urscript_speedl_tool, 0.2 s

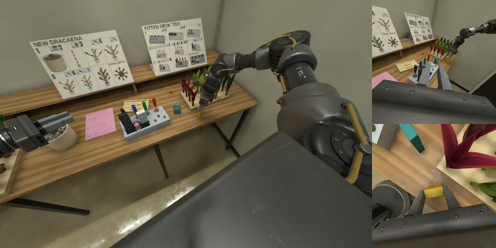R 88 576 587, -25 97 8, 30 0 95, 45. L -395 331 287, 60 21 77, 79 0 -61, 19. Base. Head -32 52. Camera 658, 0 79 62, 100 0 0

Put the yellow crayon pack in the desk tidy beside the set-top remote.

speedl(in_tool([0.040, -0.021, -0.084, -0.01, 0.00, 0.04]), a=5) # right
rq_move(157) # right
speedl(in_tool([0.000, 0.000, 0.000, 0.00, 0.00, 0.00]), a=5) # left
rq_move(212) # left
set_base([0.000, 0.000, 0.00])
set_head([0.00, 0.00])
